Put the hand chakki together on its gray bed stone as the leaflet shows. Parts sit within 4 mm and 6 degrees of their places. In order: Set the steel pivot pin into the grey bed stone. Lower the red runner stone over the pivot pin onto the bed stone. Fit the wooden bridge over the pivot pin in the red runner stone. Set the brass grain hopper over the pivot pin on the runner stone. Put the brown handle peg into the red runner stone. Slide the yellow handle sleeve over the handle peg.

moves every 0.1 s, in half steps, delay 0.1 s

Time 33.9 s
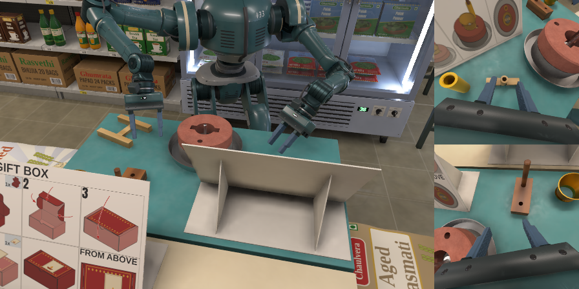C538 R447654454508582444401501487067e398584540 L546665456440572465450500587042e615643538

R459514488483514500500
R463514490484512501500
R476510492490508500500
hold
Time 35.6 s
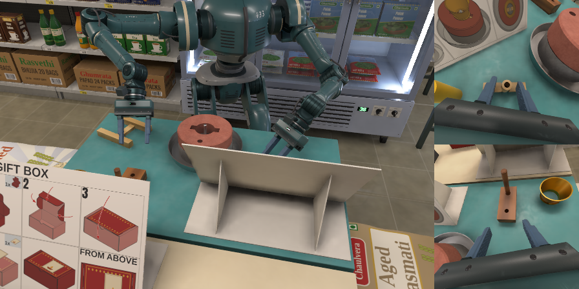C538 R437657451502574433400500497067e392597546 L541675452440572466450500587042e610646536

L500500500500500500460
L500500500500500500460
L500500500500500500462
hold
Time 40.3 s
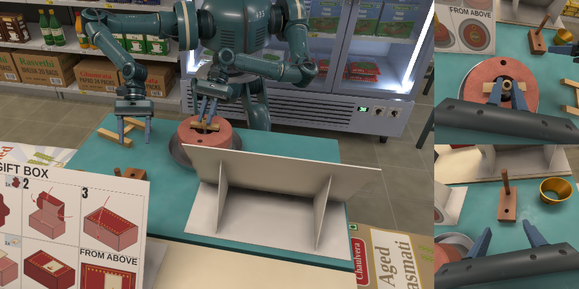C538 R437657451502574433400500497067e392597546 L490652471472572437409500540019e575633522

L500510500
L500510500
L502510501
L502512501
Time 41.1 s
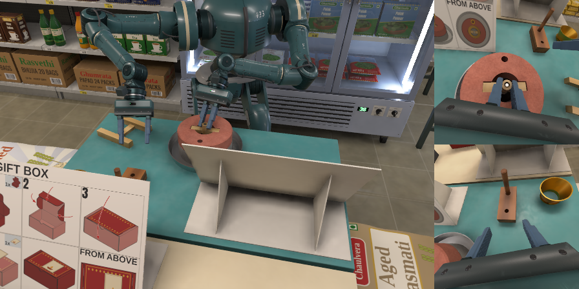C538 R437657451502574433400500497067e392597546 L490657471472572437408500540019e576635523

L500510500
L502508501
hold
hold
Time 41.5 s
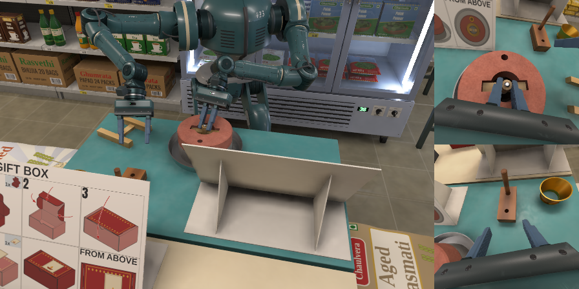C538 R437657451502574433400500497067e392597546 L490659471472572437409500540018e576636523

L500500500500500500500
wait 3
L500500500500500500512
hold
hold
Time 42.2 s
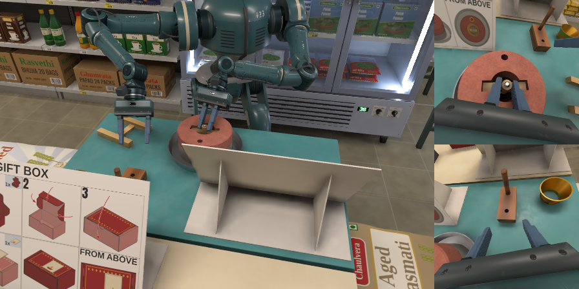C538 R437657451502574433400500497067e392597546 L490659471472572436409500540026e576636523

hold
R495500496500502500540 L502496501
R481502489500504500540 L505486506503500500500
R463506480500508500540 L506474512
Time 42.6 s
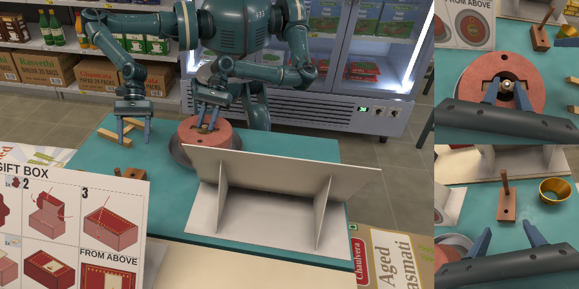C538 R437657450501574433400500498072e393597546 L490658471472572437409500540030e576636523

R447508471500514500534 L508462516
R433508463500520500500 L521458513
R419512458503524500500 L544462500
R414510454503526500500 L567472487500498500500
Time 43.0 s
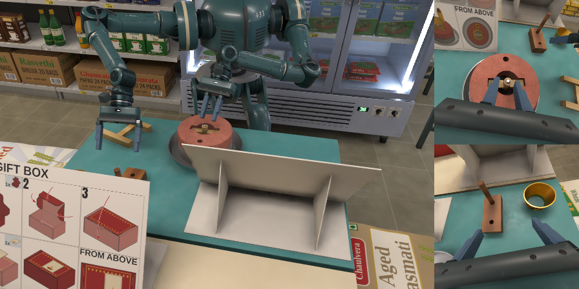C538 R424659443493575434401500510108e394595544 L494650474472573437409500540030e578633522

R417510454500526500500 L585482476
R425508460499522502500 L595490468499498502500
R435506467500518500500 L600496462497498500500
R449504472500514500500 L598500461498498499500
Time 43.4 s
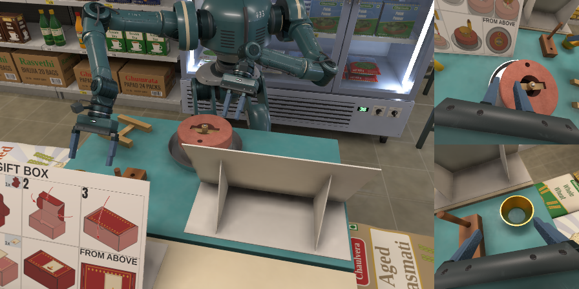C538 R406662434482575437404500528110e398590536 L513646468472572436408499539030e593632523

R461506479500510500500 L596502461500496500500
R473504485500506500500 L588504465
R488500493 L575504468
R496500499499502502500 L563504472
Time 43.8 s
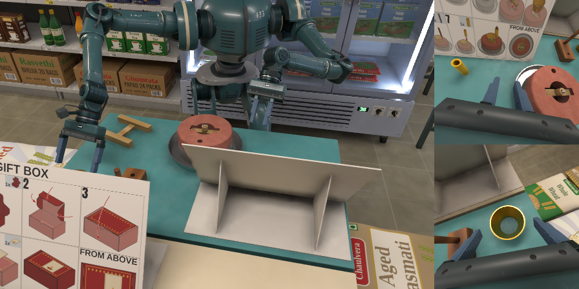C538 R398663430478576439406501535110e401589531 L534646461474572435407500537030e608633529

L557504477498498499500
R500500500 L545504483
L523502489
hold
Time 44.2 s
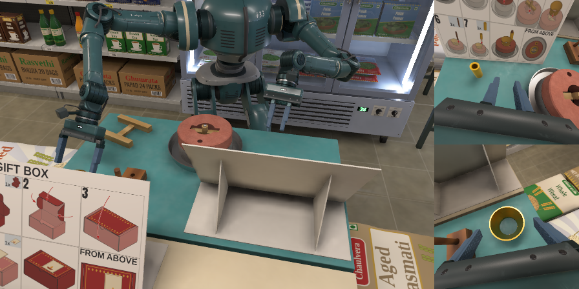C538 R398663430477575438406500535110e401589531 L545647456474571435407500537030e616633533

hold
hold
R498508493
R496518485
R494526478
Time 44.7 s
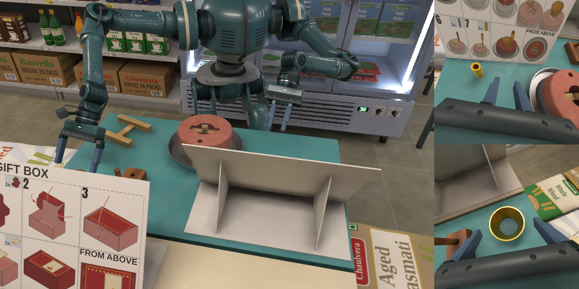C538 R398664429477575438406500535110e402589530 L545647456474571435407500537030e616633533

R495530474
R493534475
R494534478500498500500
R493526482
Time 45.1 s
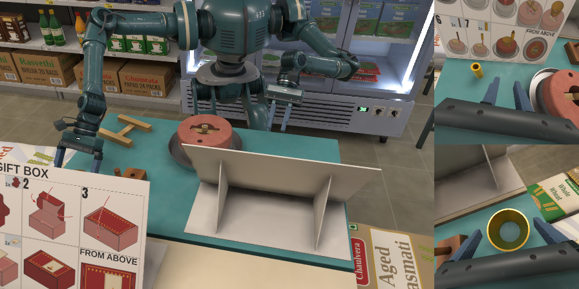C538 R396670424477575439406500535110e406591523 L545647456475571435407500537030e616633533

R495518486
hold
R500502500
hold
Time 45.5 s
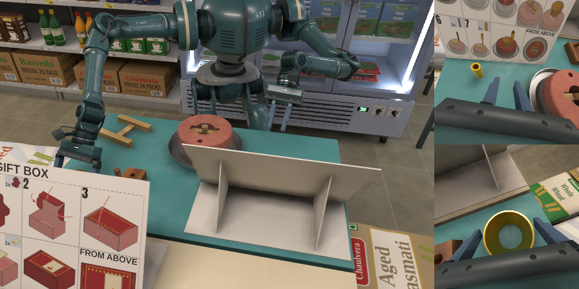C538 R395675421477576438406500535110e409594519 L545647456475571435407500537030e616633533

R500502500500500500464
hold
R500500500
hold
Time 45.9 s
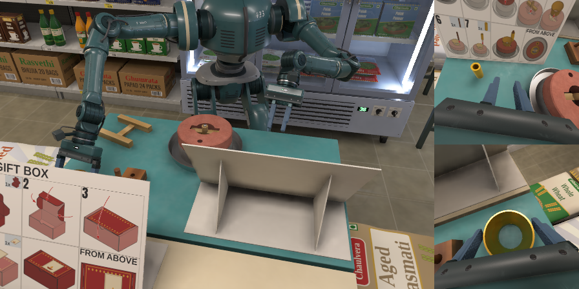C538 R395675421478575438406500535098e409594519 L545647456475571435407500537030e616633533

hold
hold
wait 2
R502490501
R506480505
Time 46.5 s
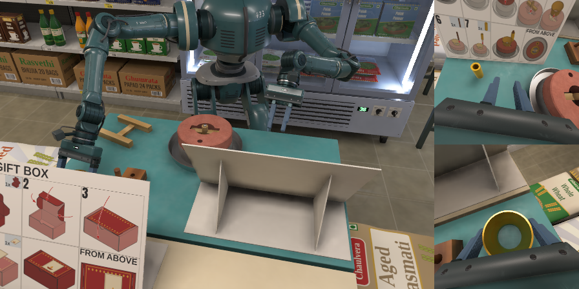C538 R395675421477576439406500535091e409594519 L545647456475571435407500537030e616633533

R525472513500496500500
R543468522500492500500
R560462529500488500500
R572462538500486500500
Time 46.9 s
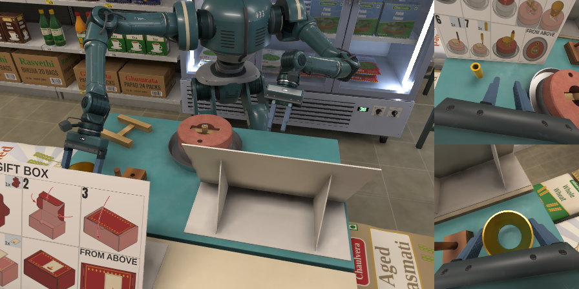C538 R402668425480575437405500531091e407590523 L545647456474571435407500537030e616633533

R581460542500484500500
R585460543501484498500
R587462544501482498500
R590464544500480500500
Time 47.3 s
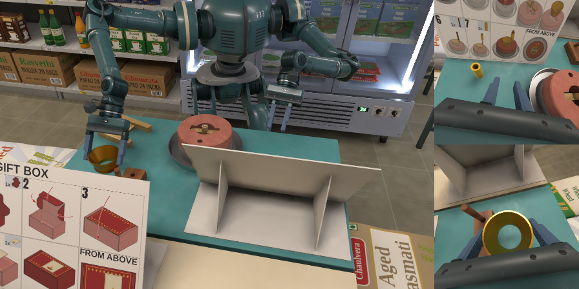C538 R420659434488575435402501519091e402586532 L545647456474571435407500537030e616633533

R587464544500480500500
R587464544503480500500
R590464544503480500500
R590464544500480500500
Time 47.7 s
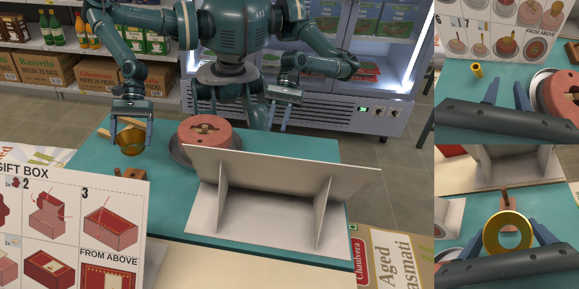C538 R440651444498576435400500504091e400584537 L545647456475571435407500537030e616633533

R590466544500480500500
R590466544500482500500
R590468546501482498500
R588472545501480498500
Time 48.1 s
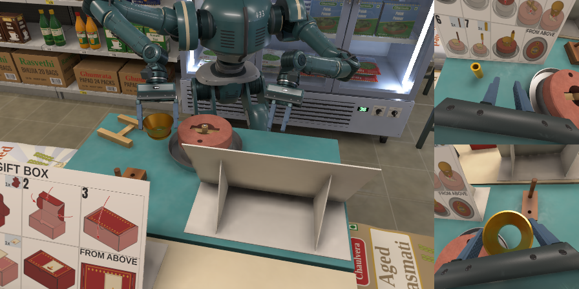C538 R460643454507575435401500489091e402578537 L545647456475571435407500537030e616633533

R590476544500480500500
R591480545500482500500
R584488542500484500500
R574498537500486500500
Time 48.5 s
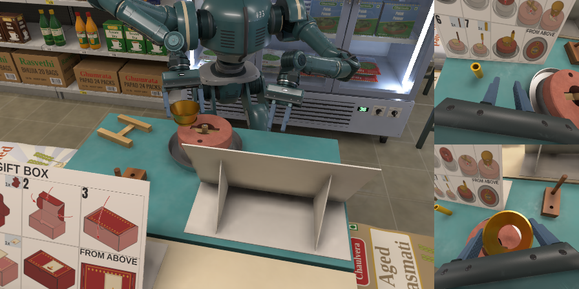C538 R479638464516576437403500475091e408571534 L545647456475571435407500537030e616633533

R559512531501490498500
R545520523501492498500
R525524513500494500500
R512524507500494500500
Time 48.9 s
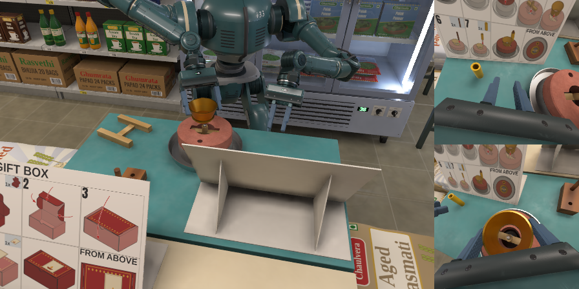C538 R491641470521576438405501468091e416566528 L545647456475571435407500537030e616633533

R505516504
hold
hold
hold
R500502500
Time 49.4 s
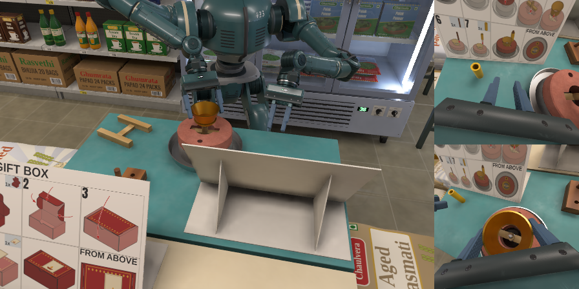C538 R492644471522576439406501466091e417568526 L545647456475571435407500537030e616633533

R502506501
R502508501499500502500
R502508501
R500510503499500502500
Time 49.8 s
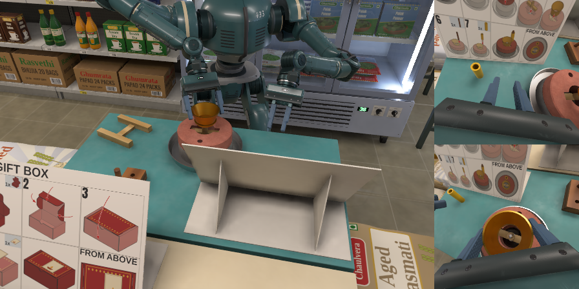C538 R492645471522576438406500466091e417568525 L545647456475571435407500537030e616633533

R499510502
R500510500
R500510500
R500510500
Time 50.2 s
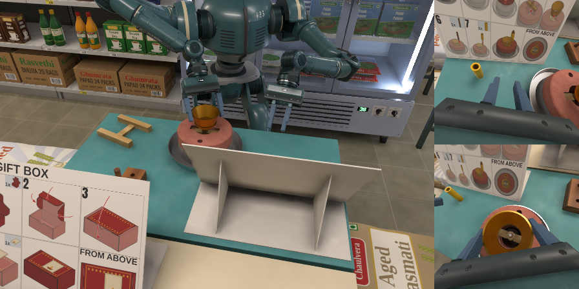C538 R492648471521576438406499466091e418569524 L545647456475571435407500537030e616633533

R500510500
R500508500
R500510500e505500496
R500510500e506500495
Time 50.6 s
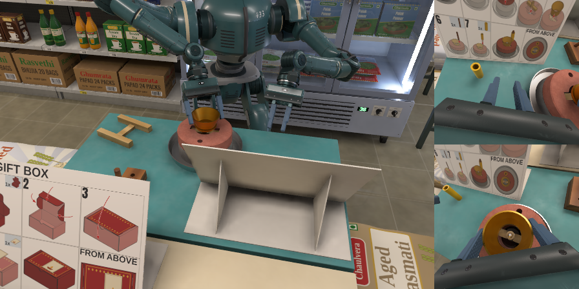C538 R492650471521576438406499467091e418570522 L545647456475571435407500537030e616633533

R500510500
R499512502
R499516502
R501500498500500500500
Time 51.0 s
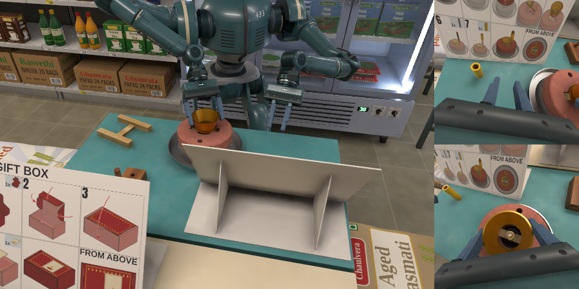C538 R492651471522575437406500467091e418571522 L545647456475571435407500537030e616633533

R500500500502500501500
hold
hold
hold
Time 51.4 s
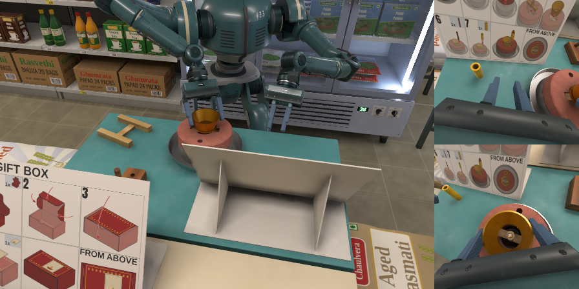C538 R493651471522575438406500467091e418571522 L545647456475571435407500537030e616633533

hold
hold
R499490502
R499478502
R502468501
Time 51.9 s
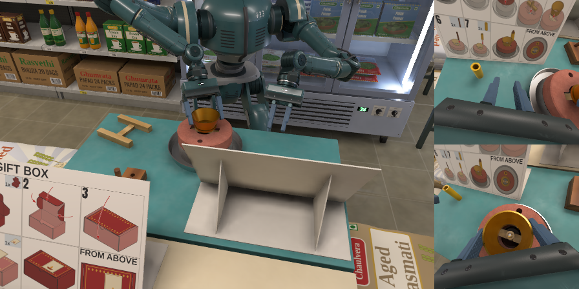C538 R492650471522575438406500467091e418570523 L545647456475571435407500537030e616633533

R502466501500500503500
R502478501
R503490502
hold
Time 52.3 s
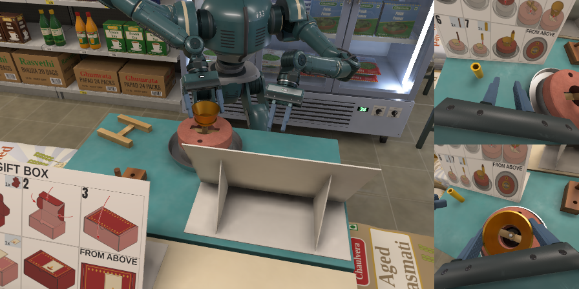C538 R493644471521576438406499466091e418566526 L545647456474571435407500537030e616633533

hold
hold
R498502499
R497506498498500499500
R496508495
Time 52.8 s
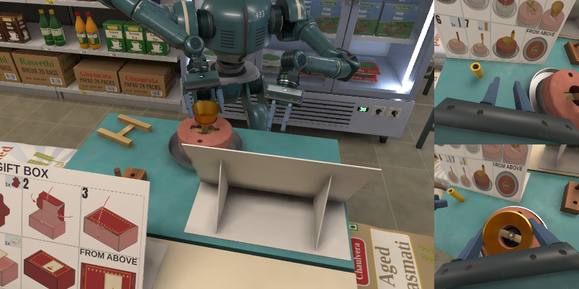C538 R493644471521576438406499466091e418566526 L545647456475571435407500537030e616633533

R498508496498500499500
R500508497496500499500
R498510499
R500510500
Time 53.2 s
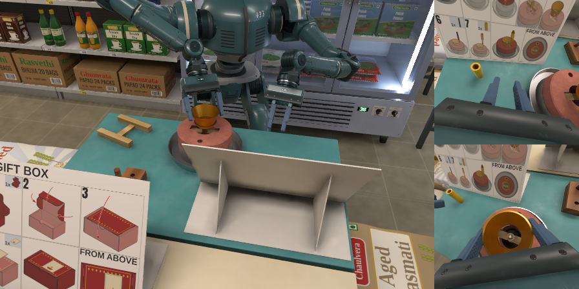C538 R492647470522574436406499466091e418568524 L545647456475571435407500537030e616633533

R500510500
R500510500
R500510500
R500510500
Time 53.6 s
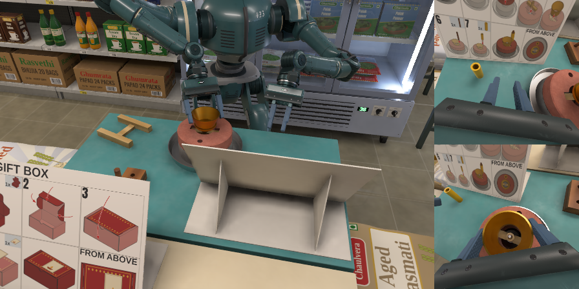C538 R492649470522574436406499466091e418570523 L545647456475571435407500537030e616633533

R500510500
R499510502
R499510502
R500512500
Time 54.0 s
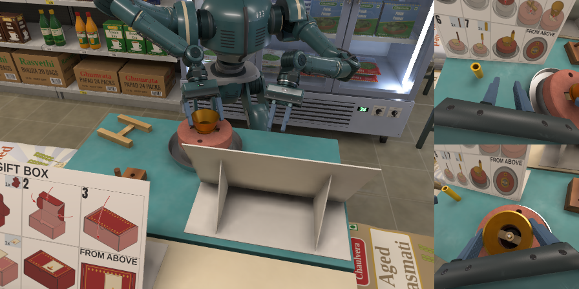C538 R492651470521574436406499467091e418571522 L545647456475571435407500537030e616633533

R500512500
R500510500
R500512500
R500514500
